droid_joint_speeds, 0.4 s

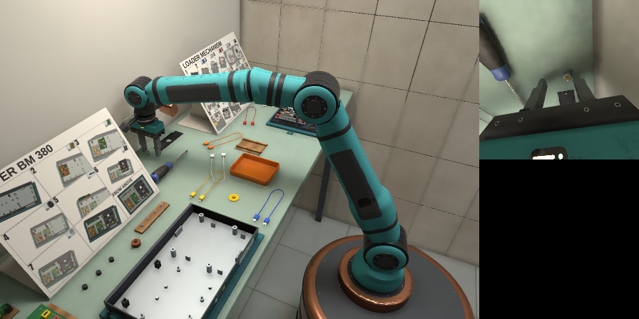R joints -37 25 76 0 79 100, 735 508 875, 0 0 -100, 89 45 0, 50. Base. Camera -303 898 1613, 64 -49 -59, -60 -80 0

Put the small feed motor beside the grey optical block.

[0.00, 0.01, -0.01, 0.00, 0.01, 0.00, 1.00, 0.000, 0.000, 0.000]
